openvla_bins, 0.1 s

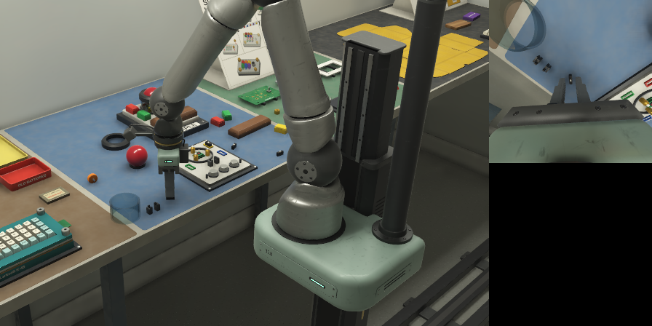R -176 61 1587, -3 86 50, -9 -50 86, 20. Base. Camera 883, 3 -86 -50

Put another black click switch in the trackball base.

128 130 130 128 128 128 46 128 128 128
